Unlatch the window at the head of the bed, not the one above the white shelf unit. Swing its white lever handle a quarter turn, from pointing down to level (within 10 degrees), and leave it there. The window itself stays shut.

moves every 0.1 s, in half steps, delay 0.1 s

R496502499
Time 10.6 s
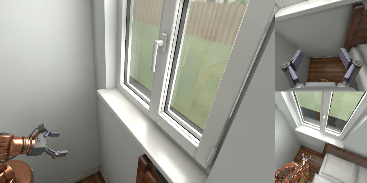C529 R427643385566548558557519420096e322607339

R497500494
R497490496e535476502
R497478496e535464502
R497468496e535452502
R497458496e535444504
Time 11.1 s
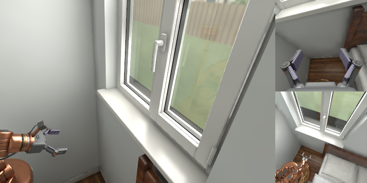C529 R427639386566548558557519420096e322604340

R497452496e533442504
R497456496e535446504
R497464496e535452502
R497470496e535454502
R497466496e535450502
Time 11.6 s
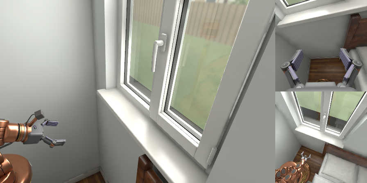C529 R427627386566548558557519420096e321593340

R497462496e535446502
R497460494e537446501
R497464494e537450501
R497468496e537452501
R497466496e537450501
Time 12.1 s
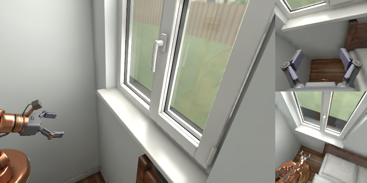C529 R427617386566548558557519420096e321582340

R497462496e537446503
R497462496e537446503
R497462496e537448501
R497464494e537448501
R497466494e537448501
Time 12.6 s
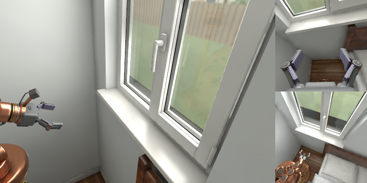C529 R427606386566548558557519420096e321571340

R497472494e538450499
R497480494e538460499
hold
hold
hold
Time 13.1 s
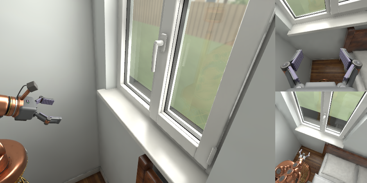C529 R427600385566548558557519420096e321564340

R497500496
hold
R497500496
R513488502501500496500
R532474508504502491500
R552462517506502487500
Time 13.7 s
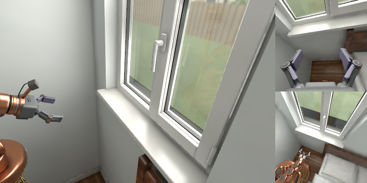C529 R429598386567547558557518420096e322563339

R565450522507502482500
R574442525506504479500
R576438526506506479500
R582438525508508476500
R584438527508508476500
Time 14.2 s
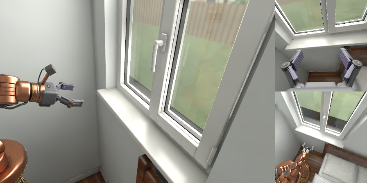C529 R449583393574533558557513419096e337559338

R584438525508508476500
R586436525507510474500
R586438525507512474500
R588438524508512476500
R588438522508512476500
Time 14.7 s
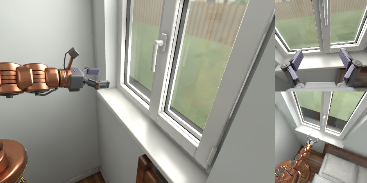C529 R473566401583514553553506416096e357557342

R586442523507514474500
R579446518506514477500
R566456516505512481500
R548464507505510483500
R531480504504508489500
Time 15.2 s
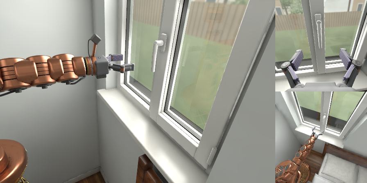C529 R494551406589496545545501411096e377557350

R514492501
R502496500501502496500
hold
hold
hold
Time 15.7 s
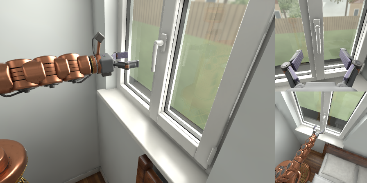C529 R497549407590492543543500410096e381559352

hold
R499502494
R499502492
R499502492
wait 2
R520514508496496509460
R545528524491492518460
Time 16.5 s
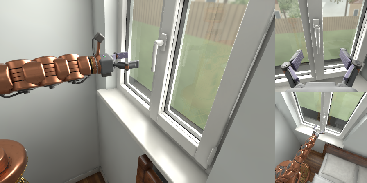C529 R497549407590492543543500410096e381559352

R558536538488490521460
R558534540488490521460e602502591
R556530538488490521460
R553526535490492520468
R542520531493492516500
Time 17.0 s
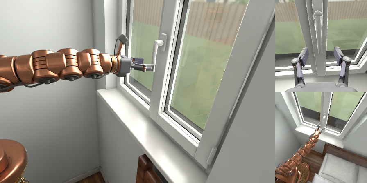C529 R513557416585514550551499414065e396556366

R533514522
R520506510498498502460
R509504504500500500460
R504502497500502500461
hold
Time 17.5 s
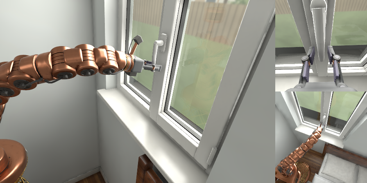C529 R521560422582522553554500416032e406558375

hold
R499500496502500500500
hold
hold
R504500489493500495500
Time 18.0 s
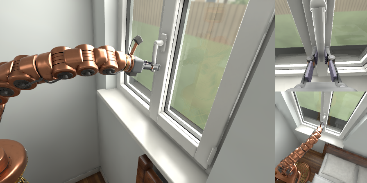C529 R521560422582522553554500416016e406558375

R509498482484500489500
R515498473474502482500
R518494466467502478500
R520492464465502476500
R520490466465502476500
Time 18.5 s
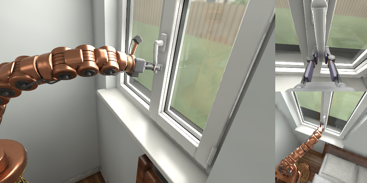C529 R523560419584522550554482418015e407559375

R518486466465502476500
R518484466465502476500
R516482468465502476500
R516480468465502476500
R517476470465502474500
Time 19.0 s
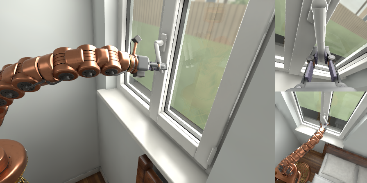C529 R527557412588520544547449428015e409560375

R515474471465502474500
R513474473465502476500
R512472475467502476500
R510470478467502476500
R510468478465502474500
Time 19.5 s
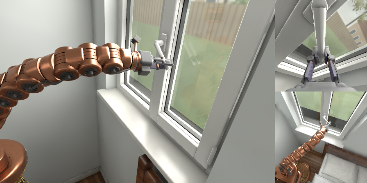C529 R531551407591515539535422448015e412561376

R508466480465502474500
R507466480465502474500
R507464480467502476500
R503464481467502476500e564546539
R501464486467502476500e562544537
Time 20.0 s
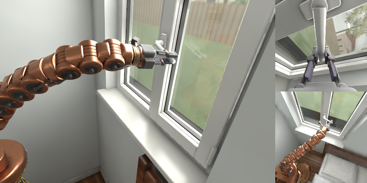C529 R533543403593507535517404476015e415562378

R497464486467502476500e562544535
R496470489474502480500e559544534
R494476491481502483500e559542532
R495484493488502490500e555540530
R495492493e554540529
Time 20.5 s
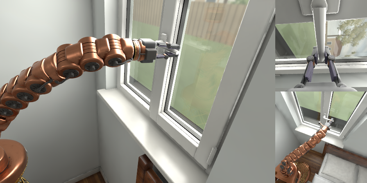C529 R534536402594501534501400500015e416563379

hold
hold
R495496493499502496540
R495498493499502496540
R496500491498502498540
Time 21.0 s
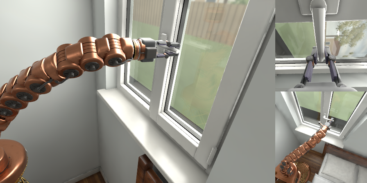C529 R534536402594500534499400501021e416563379

R496500489498502498540
R491502496502498498540e593596552
R482502491502498500540e585598551
R463506489498500498540e558584548
R446500486497502496538e513538526
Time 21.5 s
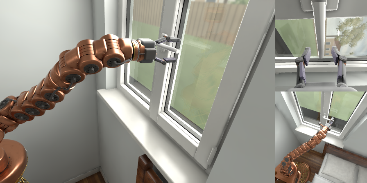C529 R532536401594500535499400502063e424574385

R442496460
R435502459
R431500458
R445500466e488506502
R465502478e488494512
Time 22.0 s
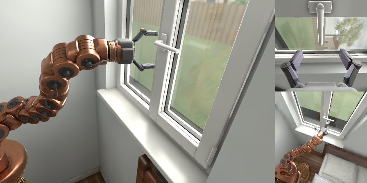C529 R515536393594499534498400503096e422584386

R481502487
hold
hold
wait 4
R496500499
hold
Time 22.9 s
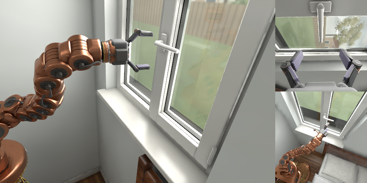C529 R512536391594499534499400503096e418583386

hold
hold
hold
hold
hold
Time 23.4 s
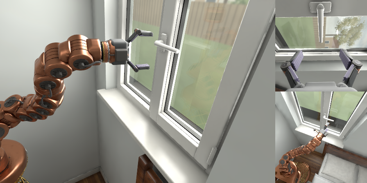C529 R511536391594499534499400502096e418583386

hold
hold
hold
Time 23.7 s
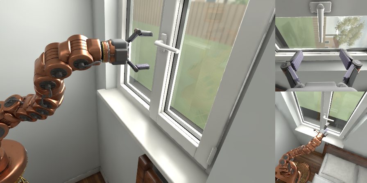C529 R511536391594499534499400502096e418583386

hold
hold
hold
hold
hold
hold
hold
hold
hold
hold
hold
hold
hold
hold
hold
hold
hold
hold
hold
hold
hold
hold
hold
hold
hold
hold
hold
hold
R497500496
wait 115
done
